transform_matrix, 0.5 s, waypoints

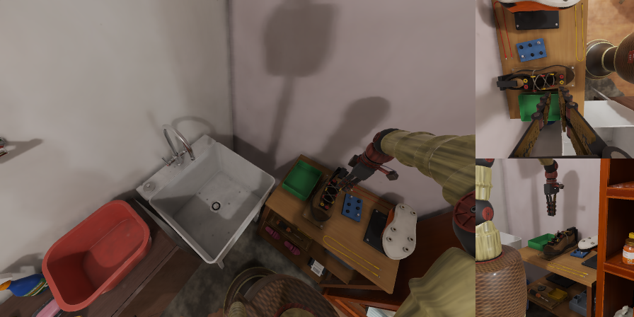R 589 92 281, 0 0 -100, -100 -1 0, 17. Base. Head 39 54. Camera 35 239 945, 46 37 -81, 62 -78 0
matrix: 0.006 -1.000 0.002 0.589 -1.000 -0.006 0.002 0.092 -0.002 -0.002 -1.000 0.281; gripper: 0.017
base: 0.000 0.000 0.000
head: 0.674 0.941

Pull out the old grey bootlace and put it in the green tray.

matrix: -0.003 -1.000 0.001 0.592 -1.000 0.003 0.001 0.089 -0.001 -0.001 -1.000 0.136
head: 0.673 0.941
